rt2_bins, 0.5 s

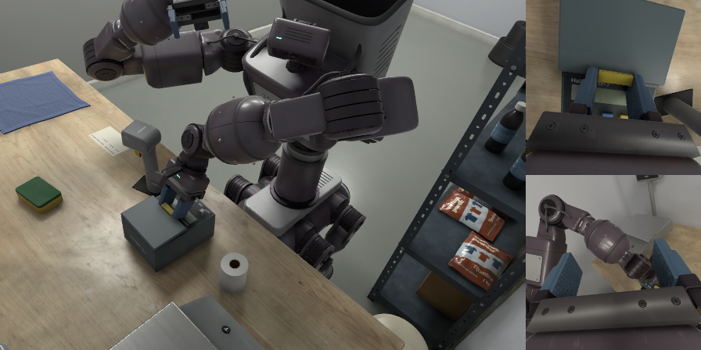R 476 -66 457, 58 81 -7, 78 -58 -23, 94. L 640 46 105, 44 -1 -90, -3 -100 0, 40. Camera 1016 553 807, -59 -43 -68, -68 72 13

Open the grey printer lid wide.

0 128 128 128 128 128 128 0 130 128 136 127 132 128 164
